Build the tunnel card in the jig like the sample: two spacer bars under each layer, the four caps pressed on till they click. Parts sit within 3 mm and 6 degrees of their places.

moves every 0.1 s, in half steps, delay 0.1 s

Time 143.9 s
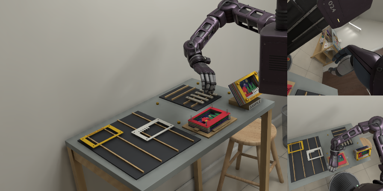C525 R544657576488588453542462418021t513522604i517556605m503556605r489556602l477558592e584599651

R398470509468572509500e520522516
R396484534476578504500e523522516
R400500560485582495500e525524517
R416524580493580485500e524524515
R438546595501576476500e527526516
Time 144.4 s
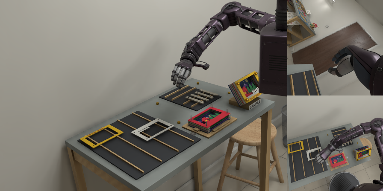C525 R517650581451574454489442420021t513522604i517556605m503556605r489556602l477558592e589604655

R454564620515572471500e530528516
R469574654529564474500e535522518
R491578673536554472500e537518517
R518580667535542466500e539516515
R545576647529528460500
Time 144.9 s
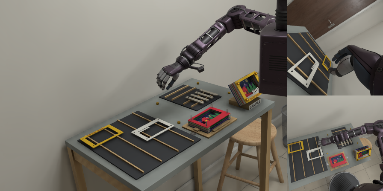C525 R506667618453588498432463437021t513522604i517556605m503556605r489556602l477558592e596609659

R563568626521518458500e538518514
R570554600512510459500e540526514
R577548579501502461500e534518512
R575536556495496467500e527504509
R567524537490492473500e523506506
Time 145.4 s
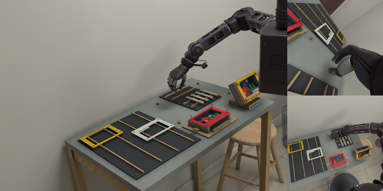C525 R523685650489598516417499445021t513522604i517556605m503556605r489556602l477558592e606613662

R560512526485490481500e528506506
R549506516482490488500e519506504
R540502510484490494500e517502504
R530498506486492497500e514504503
R524496504489492498500e511508502
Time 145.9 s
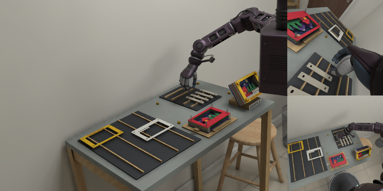C525 R538689656503600503422504437021t513522604i517556605m503556605r489556602l477558592e611614663

R514494500491494501500e508504502
R509498499
hold
hold
hold
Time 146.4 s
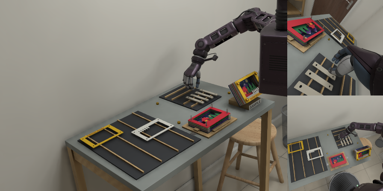C525 R542688657503600496425500434021t513522604i517556605m503556605r489556602l477558592e614615663

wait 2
R499498498
hold
R500498496
hold
R501498497
R502500499
R500514500
R501532497
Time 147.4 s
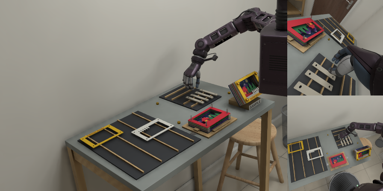C525 R542688657503600497425500434021t513522604i517556605m503556605r489556602l477558592e614615663

R501544497
R501546497
R499530498500500500500
R501512497
hold
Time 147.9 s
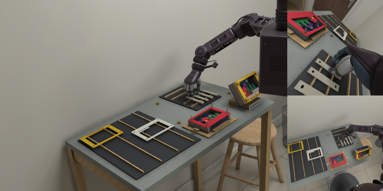C525 R542698657503600496425500434021t513522604i517556605m503556605r489556602l477558592e611621663

hold
R503514501
R507530503
R506534501
R503528498
